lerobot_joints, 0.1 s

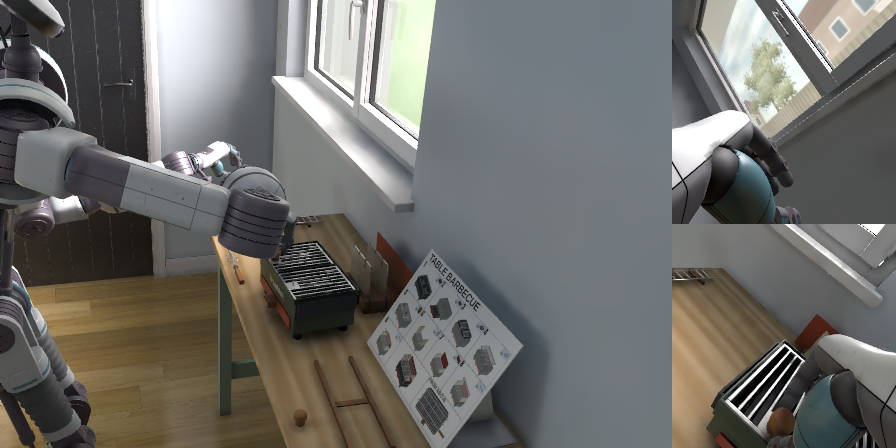R joints 88 38 -102 116 36 -67 80, 614 -11 159, 0 0 -100, 98 22 0, 18, tips 20 31 153, 23 84 154, 9 55 80. L joints 4 26 9 112 -31 -44 56, 649 550 184, 60 41 -69, -56 -40 -73, 24, tips 22 -36 153, 30 -80 155, 6 -81 155. Torso joints 560. Base. Camera 43 -1601 1053, 38 82 -43, 92 -39 7
{"right_j1.pos": 87.5, "right_j2.pos": 37.7, "right_j3.pos": -101.6, "right_j4.pos": 115.5, "right_j5.pos": 36.3, "right_j6.pos": -66.6, "right_j7.pos": 79.9, "right_grip.pos": 16, "right_thumb_x.pos": 19.5, "right_thumb_y.pos": 30.6, "right_thumb_z.pos": 152.9, "right_index_x.pos": 22.9, "right_index_y.pos": 84.0, "right_index_z.pos": 154.4, "right_middle_x.pos": 8.8, "right_middle_y.pos": 55.0, "right_middle_z.pos": 79.5, "left_j1.pos": 3.8, "left_j2.pos": 26.2, "left_j3.pos": 9.0, "left_j4.pos": 111.5, "left_j5.pos": -31.1, "left_j6.pos": -43.7, "left_j7.pos": 55.9, "left_grip.pos": 21, "left_thumb_x.pos": 21.6, "left_thumb_y.pos": -35.5, "left_thumb_z.pos": 153.3, "left_index_x.pos": 30.0, "left_index_y.pos": -80.3, "left_index_z.pos": 154.5, "left_middle_x.pos": 6.0, "left_middle_y.pos": -80.5, "left_middle_z.pos": 154.5, "t1.pos": 560.2, "forward.pos": 0.0, "left.pos": 0.0, "turn_left.pos": 0.0}

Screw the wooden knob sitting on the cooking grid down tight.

{"right_j1.pos": 87.5, "right_j2.pos": 37.7, "right_j3.pos": -101.6, "right_j4.pos": 115.5, "right_j5.pos": 36.3, "right_j6.pos": -66.6, "right_j7.pos": 79.9, "right_grip.pos": 21, "right_thumb_x.pos": 20.7, "right_thumb_y.pos": 26.7, "right_thumb_z.pos": 152.9, "right_index_x.pos": 21.9, "right_index_y.pos": 89.7, "right_index_z.pos": 154.3, "right_middle_x.pos": 8.8, "right_middle_y.pos": 53.6, "right_middle_z.pos": 88.8, "left_j1.pos": 3.8, "left_j2.pos": 26.2, "left_j3.pos": 9.0, "left_j4.pos": 111.6, "left_j5.pos": -31.1, "left_j6.pos": -43.7, "left_j7.pos": 55.9, "left_grip.pos": 21, "left_thumb_x.pos": 21.6, "left_thumb_y.pos": -35.6, "left_thumb_z.pos": 153.3, "left_index_x.pos": 30.1, "left_index_y.pos": -80.9, "left_index_z.pos": 154.3, "left_middle_x.pos": 5.9, "left_middle_y.pos": -80.5, "left_middle_z.pos": 154.6, "t1.pos": 560.2, "forward.pos": 0.2, "left.pos": 0.0, "turn_left.pos": 0.0}
